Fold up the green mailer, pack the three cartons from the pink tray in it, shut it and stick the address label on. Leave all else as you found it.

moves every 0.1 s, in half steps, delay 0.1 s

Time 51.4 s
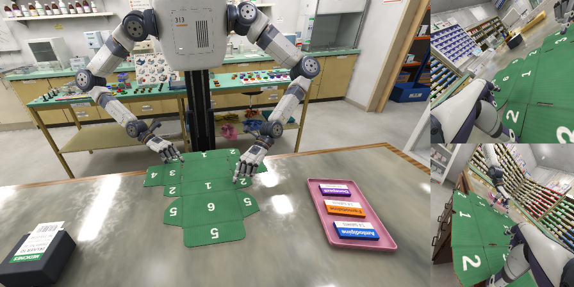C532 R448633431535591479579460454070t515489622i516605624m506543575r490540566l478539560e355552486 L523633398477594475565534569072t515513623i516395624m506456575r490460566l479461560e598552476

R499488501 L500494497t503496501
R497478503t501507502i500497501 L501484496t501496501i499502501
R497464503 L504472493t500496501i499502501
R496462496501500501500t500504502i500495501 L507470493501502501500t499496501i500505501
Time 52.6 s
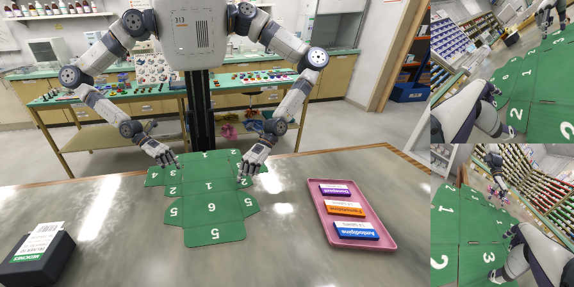C532 R447630415525596488584472453052t515501624i515594626m507543574r490540566l479539560e354544461 L526630397482597484568524569051t515498625i515408627m506456574r490460566l479461560e601541465

R502510446509498508500t500501500i500500499m500501500l499500500 L506512500510504496500t500497498i500502498l500501500
R503510445509498508500t500502498i500498499 L507510498508504497500i500506499l501500500
R502512446507498510500t500502496i500498497 L507510498507504496500t500496496i500506498l500499500
R502512446507498510500t499504494i500494493r500500501l501500500 L507510501508504494500t500495493i500508488
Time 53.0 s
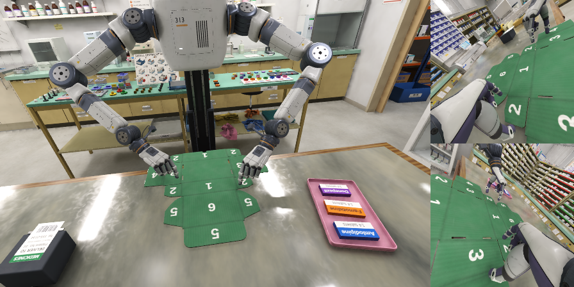C532 R447632404520598494586480452047t516505623i515589625m507544574r490540566l478539560e359539446 L528633397484598490571518568046t515495622i515410625m506457575r490460566l479461559e600536459

R502512446507498510500t499504493i500495492l501500500 L506510500508504494500i500505493
R502510446507498510500t500507489i500496492 L507510498508502494500t500495491i500505490
R502512446507498510500i500496493 L507512498508502494500t500495491i500503492
R500514450506500508500t501505491i500496492 L506514500507504496500t500495492i500504493
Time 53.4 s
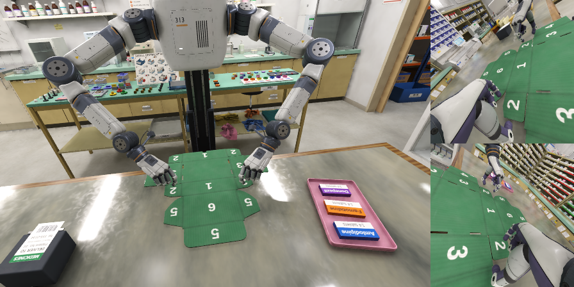C532 R447634394513599499587488453036t516512612i515582615m507544574r490540566l479539560e367531430 L529635398488599496573512567036t515488612i515418614m506457575r490460566l478461560e598532452

R499524460504500507500t500503496i500496494 L506522500506504497500t500497498i500502499
R499530477t500507498i501495500m500500499r500500499l500500499 L503530500t501492498i501506500m500500498r500500498l501500498
R501530490t500501500i500499500m499500500l500500499 L501530501501500499500t500499500i500501500m500499500r500499500l501500500
R501524499t500500499i500500498l500499500 L500524503t501495498i501506497m500500498r500500499l500500499
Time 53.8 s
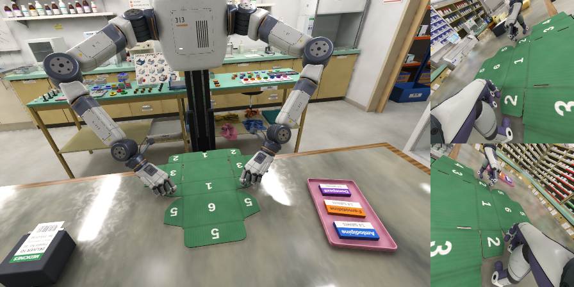C532 R446640388510599501587491452028t516518608i516577611m506544574r490540566l479539559e375531423 L530640398489599499574509567027t516482609i516423611m506457573r490460565l479461559e594533449

Rl500500501 Lt500491497i501509496m500500497r500500497l500500498
Rr500500501 Lt501489497i502511496r500500497
R500504500t500498500 L499506499t500505500i500495499m500500502r500500502l500500501
R499504499501500501500t501498500 Lt500511501r500500502l500500502
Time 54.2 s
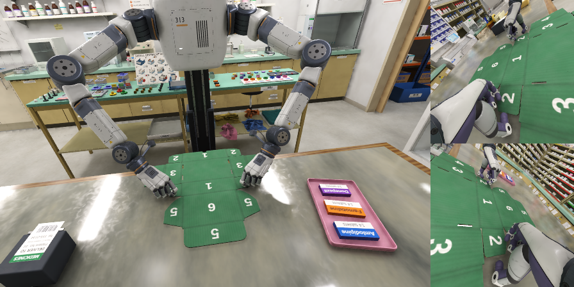C532 R447641388510599501588491452030t515516607i516578608m506544574r490540566l479539560e376532423 L530641398489599499574509567016t516475606i517431607m506457571r490460563l479461557e594534449

Lt499514501r500500502
Lt499511501r500500501
Rt500498500 Lt500509500
R504502501 L501506501t500507500
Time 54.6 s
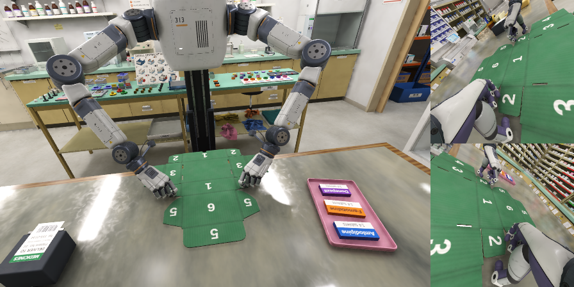C532 R446641388510600501587492452030t516516607i516578608m506544574r490540566l479539560e376531423 L529641397489599498574509567031t516485608i516422608m506457574r490460566l478460559e594534448

R511502503 L497508497
R517502502t500498500 L490508496500502500500
R523502502 L487508496
R518504501499502499500 L486510497t501501499
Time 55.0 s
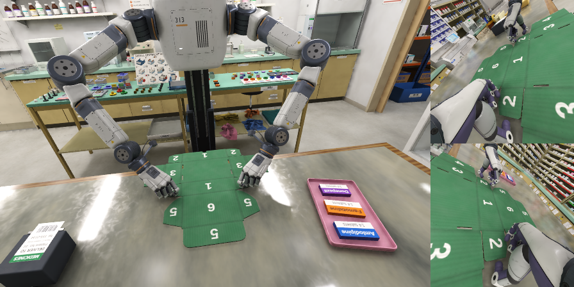C532 R449641388510600501588492452031t516515607i516578608m506544574r490540566l479539560e377532422 L528640397490600499575508566035t514490608i516422608m506457574r490460566l478460559e592533447

R513504498 L489510497
R503502500501500493500 L492508500500500508500t502498498
R501500499502500483500 L493506499499500518500t503497498
R501498499504500476500 L496502499496500527500t503496498
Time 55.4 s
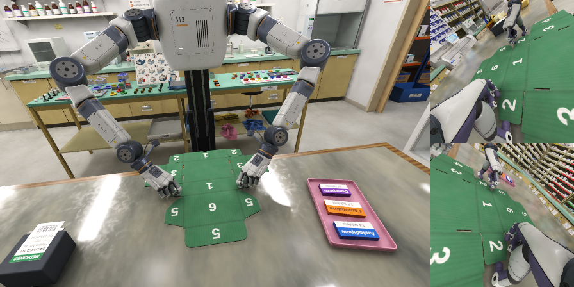C532 R450640388514599501587488452032t515514607i516578608m506544574r490540566l479539560e377533423 L527640397487599499574511566034t514489608i516422608m506457574r490460566l478460559e592533447

R500496500504500470500 L496500499495500531500t503496498
R500494500504500467500t502501500 L493498499495500534500t503497498
R500494500505500466500t502502499 L493496499495500537500t503497497
R503494500505500466500 L492494500497500535500
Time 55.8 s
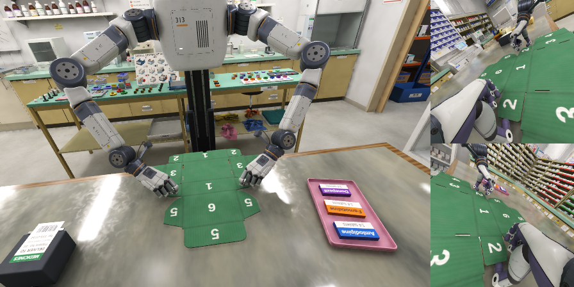C532 R450639388533594503583473451032t514514608i516578608m506544574r490540566l479539560e376534424 L528639397467594497571527565031t515485607i516422608m506457574r490460566l478460559e593536449

R504492501504500467500t503503499 L493492499495500534500t503498498
R509484503504500473500 L487484499495500528500t503499498
R514474503502500480500 L484476499496500521500
R523462502501500487500t504503499 L476462499499500513500t504499498
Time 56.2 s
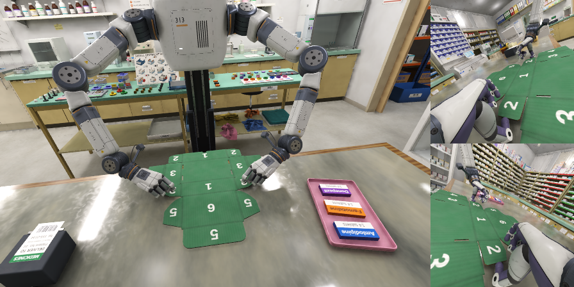C532 R449636388548588505578461451032t514514607i516578608m506544574r490540566l479539560e376536426 L527636397452587495565540565030t515484607i516422608m506457574r490460566l478460559e593538451

R531452505i500498500 L467452496t503499499i500502500
R545454507t502504499i500497499r500500499l500500499 L453452497t502497499i500503499
R561466511500500500500t502505500i501496499m501500498r500500498l500500498 L439466497500498500500t501495499i500505498m500500498r500500498l501500499
R571482515500500506500t501506499i501495498m501500497r500500497l501500497 L429482499500498494500t501494499i501505498m500500497r500500497l501500498
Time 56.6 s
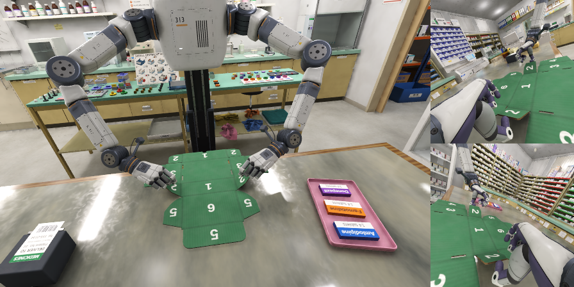C532 R455626389549587505577459451027t515518606i516576607m506544574r490540566l478539559e373531425 L522626396450587494564541565024t516480605i516425607m506457574r490460566l479460559e596534451

R577498515499500513500t501505499i501495499r500500497 L424496496503500486500t501496500i501505499m500500497l500500497
R575516514499502521500t501504500i501495499m500500497r500500497l501500497 L426514496504500479500t500498501i500504500m500500497r500500497
R572520511498502526500t500503500i500495500m500500497r500501498 L429516493502500474500t500497500i500504500m500500497r500499498l500500498
R560522513495500526500i500497500m500500497r500501498l500501498 L439522500502500474500i500503500m500500497r500499498l500499498
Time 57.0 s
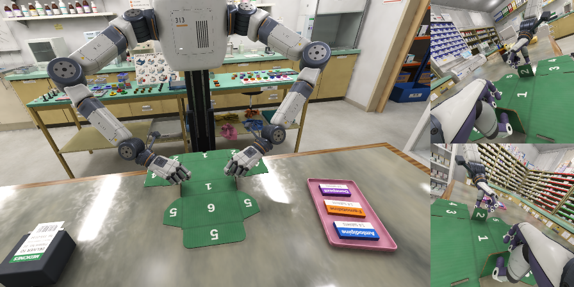C532 R467627391540592505581468451019t516524605i517570606m507544571r490540562l479539556e375533425 L510627396460591496568533565017t517476605i517430606m506457570r490460562l478460556e594535450

R553530514495500523500m500500499 L445530500501500476500t500498500m500500499l501500499
R541542509496500518500t501502500i500498500r499500500l500501500 L455544498502498483500t501498500i500502500r500499500l501500500
R535552503t501503500i500497500l500500501 L463552495501498490500t501498500i500502500m500500501r500500501
R523544499499500504500t501503500i500496500 L479544493t501497500i500503500l500500501
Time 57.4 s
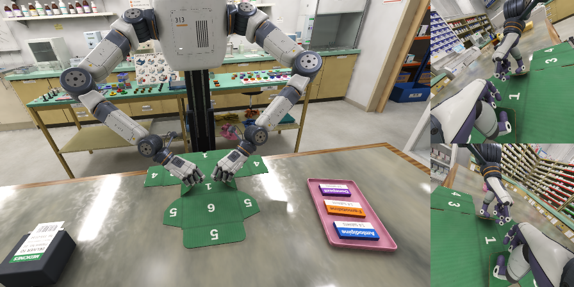C532 R477635393526597503585479452013t517527605i518567606m507544569r490541561l479540555e383544425 L499635396473596497572522566012t517472605i517433606m506457569r490459561l479460555e585545447

R511526500t501504500i501496500 L491524497499500499500t501496500i501504500
R494488500t501505499i501496499r500501500 L506486500t501495499i501504499r500500499
R479452499t501505499i501496499m500500499r500501499l500500499 L521454504t501495499i501505499m500500499l500500499
R456436494t500498502i499502502m500499500r501500500l501500500 L545436505t500495499i500505499m500500497r500500497l500499498
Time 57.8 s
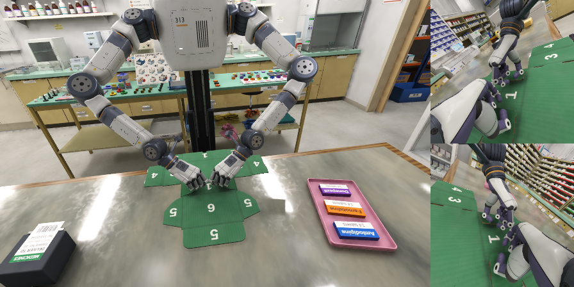C532 R477634393525597502585479452005t518532604i519562605m507544569r490541561l478540556e382544426 L500634396474597497572522566005t518467604i518438605m506457569r490459561l479460556e585545448

R435440490t500494502i499505502m500500505r500498503l501499503 L567440508t499506502i499496502m500500505r500500502l500500502
R425446492l501499504 L577446512m500500503
R428446495500496503500r500499503l500499503 L573448520500498500500t500506502
R455462509497488506500t499497500i499504500 L546460539499492501500t500505501i499496501m500500502r500500502l500500502
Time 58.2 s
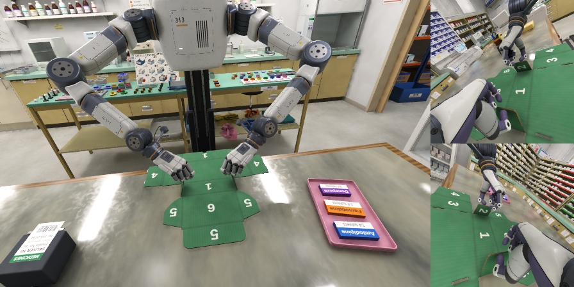C532 R465624392525597502585479452013t518527606i518566607m507544573r490539564l479539559e374534426 L511624397474597496572522566011t517471606i518435607m506457572r490459563l478460557e594535450

R488480521495480509500m500500501r500501501 L515478559496486499500m500500503r500500502e543542605
R514498535493474513500t499495500i499505500r500501501 L495494578493480499500t499504500i499496500e528576627
R523502539490472516500 L489496581490476499500r500500502e514574627
R526506542490468516500t499494500i499505500 L484500587490474499500t500504500i500496500l501501501e501568626
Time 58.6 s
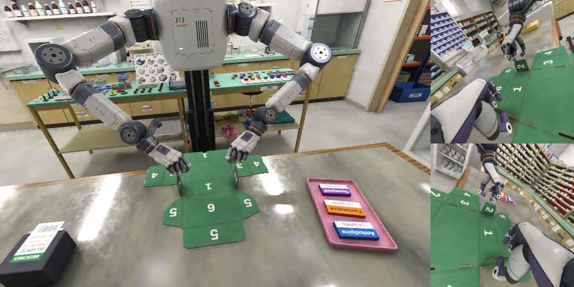C532 R463620396518598501592483465019t517523606i517571608m507544574r490540566l479539559e373523422 L515620409475596491565524572017t517475606i517431608m506457574r490459565l478460559e603539467

R529506545490466516500t500496500 L478500590490474499500t500503500
R531508543489466517500t500496500i500505500 L477502594490474499500t500504500i500497500
R531512546489468517500t500497501i500503500 L477506594490472499500
R532516545490470516500t500497501i500503500 L472512598487472499500t499503500i499497500
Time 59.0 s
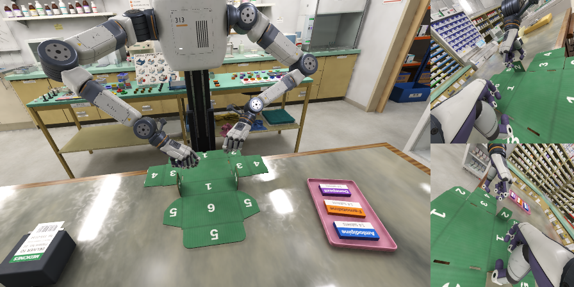C532 R469622406506600496599494490027t516518607i516577608m507544574r490540566l479539559e382520415 L511620428479596479549529582023t517480606i517427608m506457574r491459566l479461560e601553498

R535526539495478511500 L467524598487470499500e439550633
R538538536496484507500 L461538598487468499500t499503501i499496500e421546635
R537550530 L455552593487466499500e402544631
R537554525499496501500 L454558589487466496500t500503501i500497500e395536618
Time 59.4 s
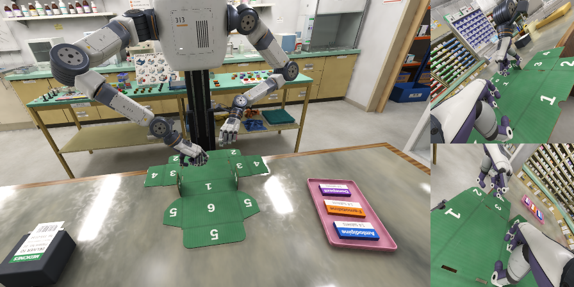C532 R476629413500600493600500502030t516516607i516578608m507544574r490540566l479539559e391526413 L504626446485593467531536588028t516483607i516423608m506457574r491459566l479461560e587563524

R530546518 L462548572490474496500t500502500e413524585
R523532511 L471534550491482497500e440514551
R511518505 L486518523e469506523
L495508509497496500500e489504506
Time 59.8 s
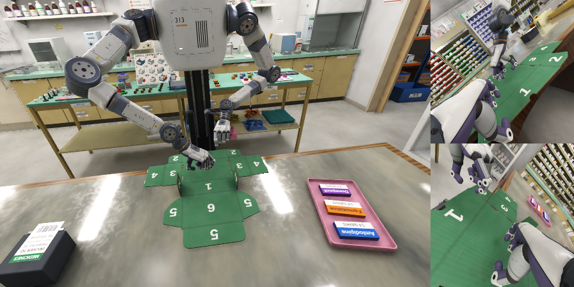C532 R480636415500600493600500503030t516516607i516578608m507544574r490540566l479539559e394533414 L499633457492591460519541589030t516484607i516422608m506457574r491459566l479461560e575566535

hold
hold
hold
R501512499 L500512497
R501528499 L501526493
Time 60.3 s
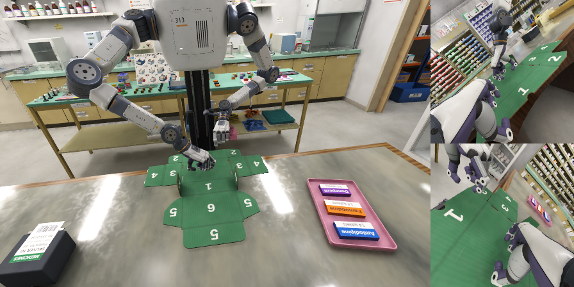C532 R480636416500600493600500502030t516516607i516578608m507544574r490540566l479539559e395534414 L499634457492591460518541589030t516485607i516422608m506457574r491459566l479461560e574566536

R501540499 L502540483496500502500
R500540497 L505540472490500502500
R499526499 L506512464486500503500
Rt499499500 L506476459486500503500
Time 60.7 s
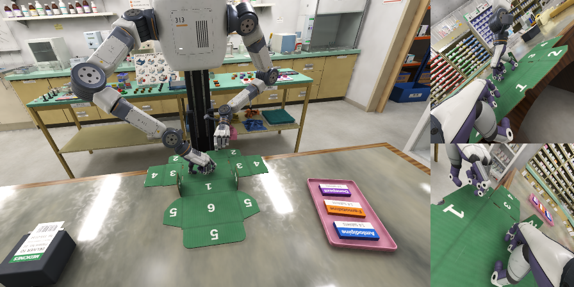C532 R481641415500600493600500502030t516516607i516578607m507544574r490540566l479539559e397537415 L499640454491589456518545587030t516485607i516422608m506457574r491459566l479461560e571569532

R499526499 L507444455
L509428453
L507430443506500500500
Ri500501502 L508444428511500497500t500498499
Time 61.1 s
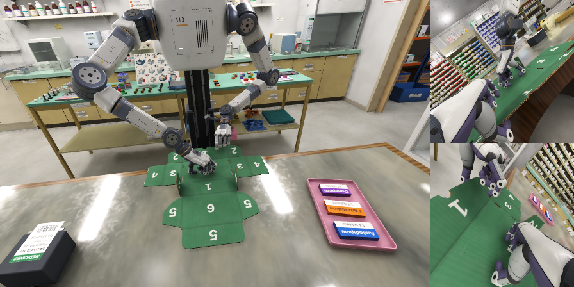C532 R481641415500600492600500502029t516516607i516578606m507544574r490540566l479539559e397537415 L500630446490587451517550585032t516486608i516422608m506457574r491459566l479461560e574568532

Rt500498501 L508468411520500497500t500497499e511520436
L511492405524502495500
Ri499501502 L509516412527502495500t499497499
L508528425527502495500
